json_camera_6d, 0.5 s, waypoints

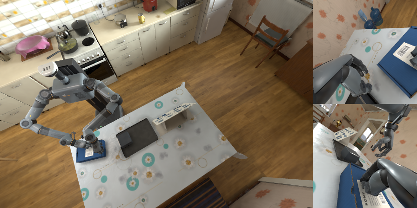R -644 404 1315, 50 47 73, 84 -6 -54, 0, tips 16 44 120, 24 53 126, 6 52 125, -13 42 60. L -492 387 1199, 17 22 96, -12 -96 24, 31, tips 17 -23 124, 26 -70 125, 6 -71 125, -13 -40 67. Base. Camera 1403, -7 -44 -89
{"right": {"position": [-0.644, 0.404, 1.315], "rotation": [0.210, -0.883, 0.419, 0.840, -0.056, -0.539], "gripper": 0.000, "thumb": [0.016, 0.044, 0.120], "index": [0.024, 0.053, 0.126], "middle": [0.006, 0.052, 0.125], "ring": [-0.013, 0.042, 0.060]}, "left": {"position": [-0.492, 0.387, 1.199], "rotation": [-0.978, 0.155, 0.141, -0.118, -0.963, 0.242], "gripper": 0.031, "thumb": [0.017, -0.023, 0.124], "index": [0.026, -0.070, 0.125], "middle": [0.006, -0.071, 0.125], "ring": [-0.013, -0.040, 0.067]}, "base": [0.000, 0.000, 0.000]}

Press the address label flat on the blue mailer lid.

{"right": {"position": [-0.678, 0.410, 1.310], "rotation": [0.209, -0.884, 0.417, 0.841, -0.055, -0.538], "gripper": 0.000, "thumb": [0.018, 0.051, 0.116], "index": [0.023, 0.047, 0.123], "middle": [0.006, 0.047, 0.122], "ring": [-0.013, 0.043, 0.057]}, "left": {"position": [-0.491, 0.387, 1.200], "rotation": [-0.978, 0.155, 0.141, -0.118, -0.963, 0.242], "gripper": 0.031, "thumb": [0.017, -0.023, 0.124], "index": [0.026, -0.071, 0.125], "middle": [0.006, -0.071, 0.125], "ring": [-0.013, -0.040, 0.066]}, "base": [0.000, 0.000, 0.000]}
